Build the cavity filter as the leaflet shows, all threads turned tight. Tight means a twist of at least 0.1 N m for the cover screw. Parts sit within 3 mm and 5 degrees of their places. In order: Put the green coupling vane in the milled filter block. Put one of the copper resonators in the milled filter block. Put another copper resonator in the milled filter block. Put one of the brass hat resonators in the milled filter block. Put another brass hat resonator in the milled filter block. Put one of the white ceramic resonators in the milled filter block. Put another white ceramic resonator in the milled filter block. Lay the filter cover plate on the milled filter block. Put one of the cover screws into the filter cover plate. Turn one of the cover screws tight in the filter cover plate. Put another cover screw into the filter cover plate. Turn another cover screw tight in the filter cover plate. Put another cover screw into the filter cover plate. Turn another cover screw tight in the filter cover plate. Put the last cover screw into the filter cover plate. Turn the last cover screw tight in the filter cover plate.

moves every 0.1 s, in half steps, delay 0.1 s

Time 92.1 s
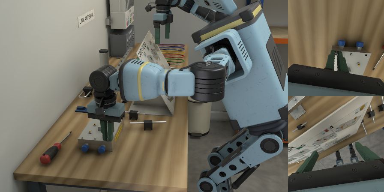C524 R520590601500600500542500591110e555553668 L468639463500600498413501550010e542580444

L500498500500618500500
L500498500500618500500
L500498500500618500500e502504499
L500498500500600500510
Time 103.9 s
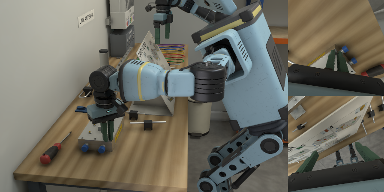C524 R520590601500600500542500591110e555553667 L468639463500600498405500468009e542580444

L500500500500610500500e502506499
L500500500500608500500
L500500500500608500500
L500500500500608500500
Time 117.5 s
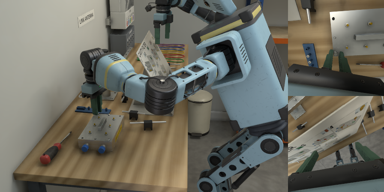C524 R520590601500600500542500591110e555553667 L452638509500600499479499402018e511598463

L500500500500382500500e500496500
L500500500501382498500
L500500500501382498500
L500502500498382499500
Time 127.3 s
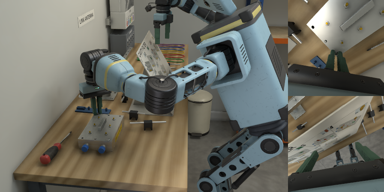C524 R520590601500600500542500591110e555553667 L452640509500600499404500472010e511597463

L501500496500618500500
L501500498500616500500
L499500498499616502500
L499500498499618502500
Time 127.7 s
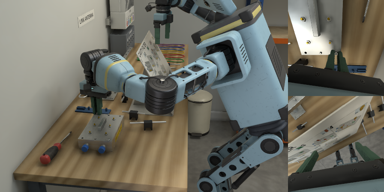C524 R520590601500600500542500591110e555553667 L452640509500600499418501557010e511598463

L499500498500618500500
L499500498500618500500e503492497
L499500498501618502500
L498500499501618502500
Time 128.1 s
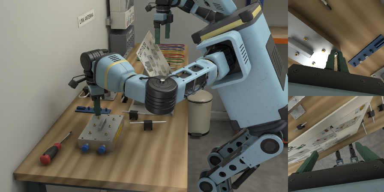C524 R520590601500600500542500591110e555553667 L452640509500600499504501600010e511597462

L498500499500602500510
L498498499500522500508
L498496499500436500500
L500496500500396500500
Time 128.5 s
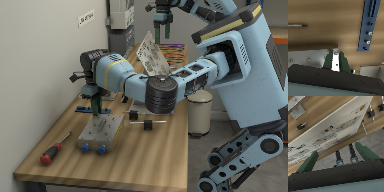C524 R520590601500600500542500591110e555553667 L452639509500600499531501595018e511597462

L500496500500388500500
L500498500498384499500
L500500500498382499500
L500500500500384500500
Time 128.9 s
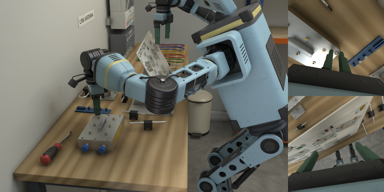C524 R520590601500600500542500591110e555553667 L452639509500600498449501586018e511597463

L500500500500382500500e501492498
L500500500500382500500
L500498500500382500500
L502500501500382500500
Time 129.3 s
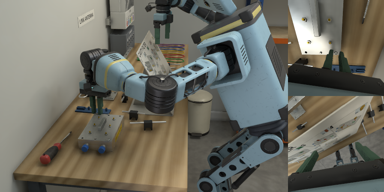C524 R520590601500600500542500591110e555553667 L452639509500600498401500515018e511597463

L500502500500382500500
L500500500500382500500
L500500500500382500500
L500500500500382500500
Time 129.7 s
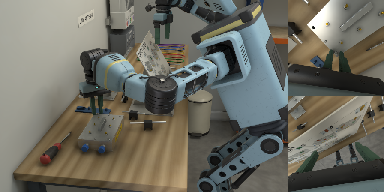C524 R520590601500600500542500591110e555553667 L452639509500600499427499432018e511597463

L500500500500382500500
L500500500500382500500
L500500500501384498500
L500500500501382498500e500496500
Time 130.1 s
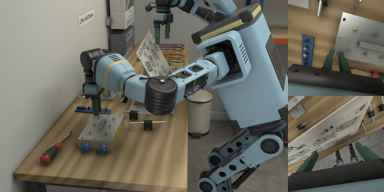C524 R520590601500600500542500591110e555553667 L452639509500600499517499401018e511598463

L500500500500380500500
L500502500500382500500
L500504500500382500500
L500504500499382498500
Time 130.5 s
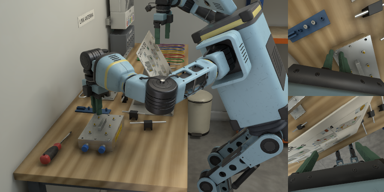C524 R520590601500600500542500591110e555553667 L452639509500600499582499443018e511598463

L500502500499384498500
L500502500500384500500
L500500500500386500483
L500500500500420500500
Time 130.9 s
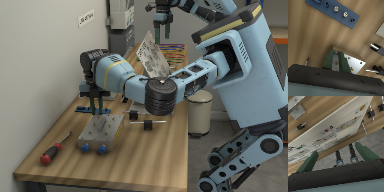C524 R520590601500600500542500591110e555553667 L452640509500600499596500527018e511599463

L500500500500470500500e501494498
hold
L500500500500500500500
hold
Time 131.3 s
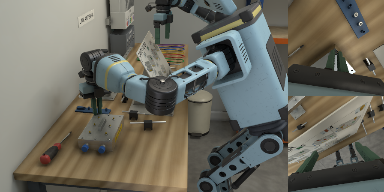C524 R520590601500600500542500591110e555553667 L452640509500600499587500550009e511598463

hold
L500500500500550500500
L500500500500600500500
L500500500500616500500
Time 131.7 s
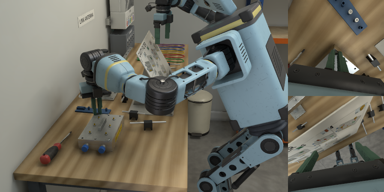C524 R520590601500600500542500591110e555553667 L452640509500600499600500504009e511598463

L500500500500618500500
L500500500500618500500
L500500500500618500500
L500500500502618501500
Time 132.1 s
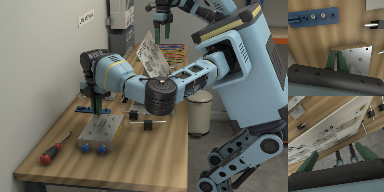C524 R520590601500600500542500591110e555553667 L452640509501600499574498433009e511598463

L502500501502618501500e501492498
L502500501499618502500
L502500499499618502500
L502500499500618500500
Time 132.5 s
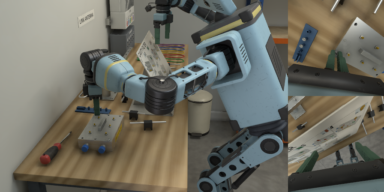C524 R520590601500600500542500591110e555553667 L452640509500600499494499400009e511598463

L501500498501618498500
L501500498500618500500
L501500498500618500500
L501500498500616500500
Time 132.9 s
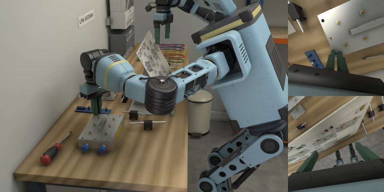C524 R520590601500600500542500591110e555553667 L452640509500600499418499442009e511598463

L501500498500616500500e501492498
L501500498500618500500
L501500498500618500500
L501500498499618502500
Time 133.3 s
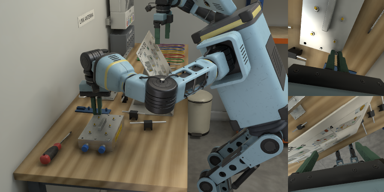C524 R520590601500600500542500591110e555553667 L452640509500600499407501537009e511597463

L501500498499618502500
L499500498500616500500
L499500498500618500500
L499500498500618500500
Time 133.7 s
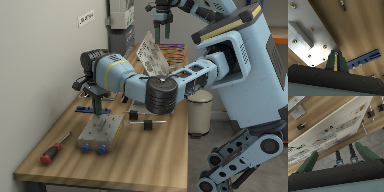C524 R520590601500600500542500591110e555553667 L452640509500600499460501592009e511597462

L499500498499616502500
L498500499499618502500
L498500499500602500510e503492497
L498498499500522500509
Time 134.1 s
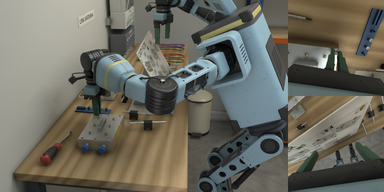C524 R520590601500600500542500591110e555553667 L452640509500600499541501591014e511597462

L500498500500436500500
L500498500500396500500
L500496500500388500500
L500498500500386500500
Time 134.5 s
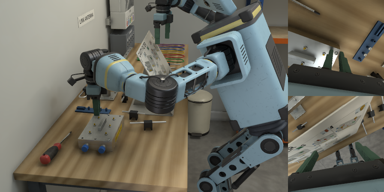C524 R520590601500600500542500591110e555553667 L452639509500600499479501598018e511597462

L500500500500384500500
L500500500500384500500
L500500500501384498500
L500500500501382498500
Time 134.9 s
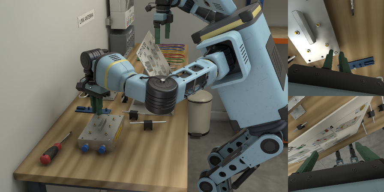C524 R520590601500600500542500591110e555553667 L452639509500600499411500546018e511597462

L500500500498382499500
L500500500498382499500e500496500
L500500500500382500500
L500498500500382500500
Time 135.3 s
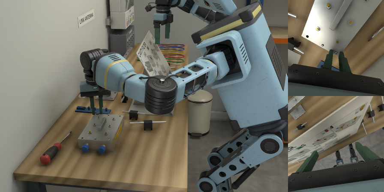C524 R520590601500600500542500591110e555553667 L452639509500600499408500460018e511597463

L502502501500380500500
L500500500500384500500
L500500500500382500500
L500500500500380500500
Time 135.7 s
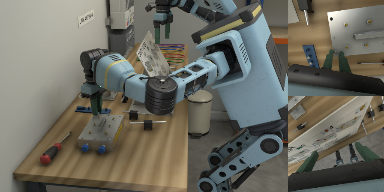C524 R520590601500600500542500591110e555553667 L452639509500600499474499403018e511598463

L500500500500382500500
L500500500501382498500e498496501
L500500500501384498500
L500500500500382500500
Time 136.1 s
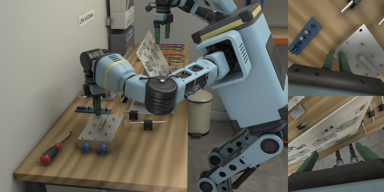C524 R520590601500600500542500591110e555553667 L452639509501600499558499419018e511598463

L500504500498382499500
L500506500499382498500
L500504500500382500500
L500500500500382500500
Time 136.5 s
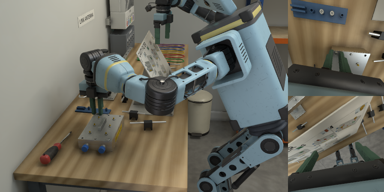C524 R520590601500600500542500591110e555553667 L452640509500600499600500495018e511598463

L500500500500386500482
L500502500500422500500e501492498
L500500500500470500500
L500498500501494498500
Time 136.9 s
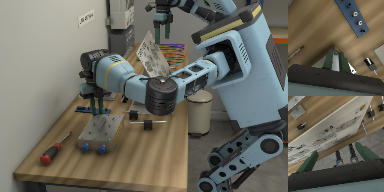C524 R520590601500600500542500591110e555553667 L452640509500600499587501550018e511597462

hold
L500500500500500500500
hold
hold
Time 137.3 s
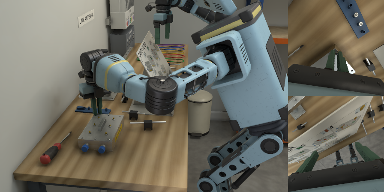C524 R520590601500600500542500591110e555553667 L452640509500600499587500550009e511598463

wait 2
L500500500500550500500
L500500500500600500500
L500500500500616500500
L500500500500616500500
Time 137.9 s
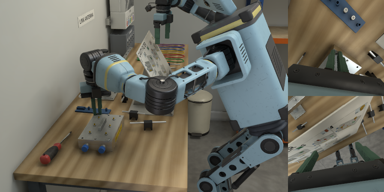C524 R520590601500600500542500591110e555553667 L452640509501600499600499505009e511598463

L500500500502618501500
L500500500501618502500
L500500500499618502500
L500500500500618500500
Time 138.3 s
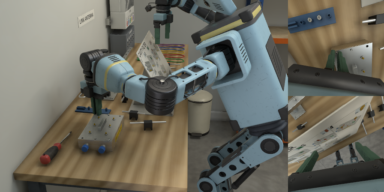C524 R520590601500600500542500591110e555553667 L452640509500600499566499425009e511598463

L500500500500616500500
L501500498500616500500
L501500498502620501500e503494497
L501500498502618501500
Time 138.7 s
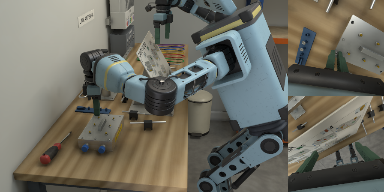C524 R520590601500600500542500591110e555553667 L452640509500600499483499401009e511598463

L501500498500616500500
L501500498499618502500
L501500498499616502500
L501500498500618500500
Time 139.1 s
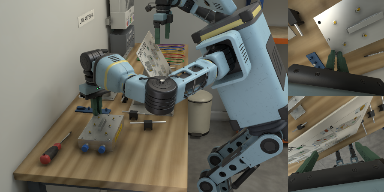C524 R520590601500600500542500591110e555553667 L452640509500600499413499451009e511598463

L501500498500618500500e501494498
L501500498500618500500
L501500498499616502500
L501500498499616502500
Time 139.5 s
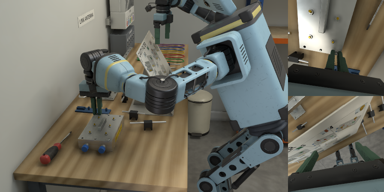C524 R520590601500600500542500591110e555553667 L452640509500600499407500537009e511597462

L501500498500618500500
L501500498500618500500
L499500498499618502500
L498500499499618502500
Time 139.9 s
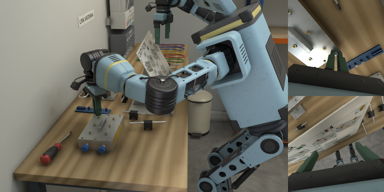C524 R520590601500600500542500591110e555553667 L452640509500600499470501595009e511597462

L500500500499618502500e500496500
L500500500500602500510
L500498500500524500509
L500498500500440500500
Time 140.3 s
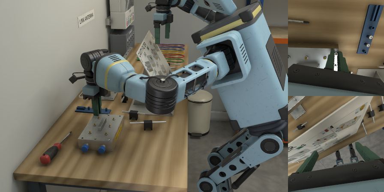C524 R520590600500600500542500591110e555553667 L452640509500600499543501590018e511597462

L500496500500398500500
L500496500500392500500
L500498500500394500500e501494498
L500500500501392498500
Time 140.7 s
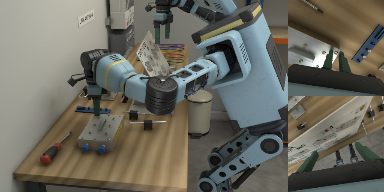C524 R520590601500600500542500591110e555553667 L452639509500600499472501596018e511597462

L500500500501392498500
L500500500500392500500
L500500500498390499500
L500500500500392500500
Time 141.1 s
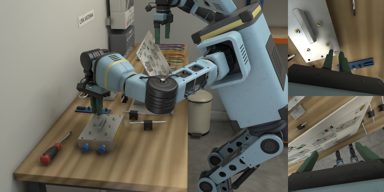C524 R520590601500600500542500591110e555553667 L452639509500600499411500545018e511597462

L500500500500392500500
L500500500501394498500
L500502500501392498500
L500504500500392500500e500498500
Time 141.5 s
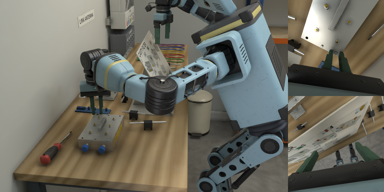C524 R520590601500600500542500591110e555553667 L452639509500600499410500456018e511598463

L500504500498392499500
L500502500498392499500
L500502500500392500500
L500502500500400500482
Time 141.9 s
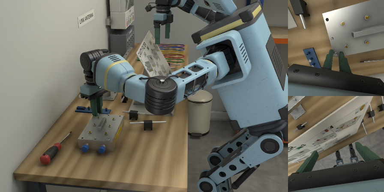C524 R520590601500600500542500591110e555553667 L452640509500600498461499408018e511598463

L500502500500438500500
L500500500500478500500
hold
hold
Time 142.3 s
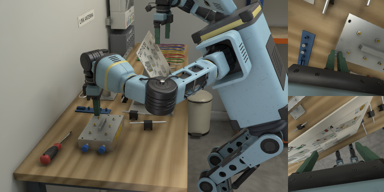C524 R520590601500600500542500591110e555553667 L452640509500600499498499400009e511598463

hold
L500500500500546500500
L500500500500590500500e501492498
L500500500500606500500
L500500500500606500500
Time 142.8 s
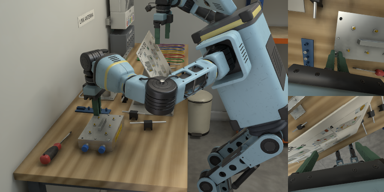C524 R520590601500600500542500591110e555553667 L452640509500600499456499410009e511597463

L500500500500606500500
L500500500502608501500
L500500500502606501500
L500500500500606500500
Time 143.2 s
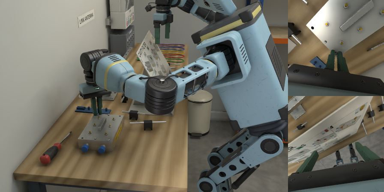C524 R520590601500600500542500591110e555553667 L452640509500600499405500470009e511597463

L500500500500608500500
L500500500500608500500
L500500500502608501500
L500500500502604501500
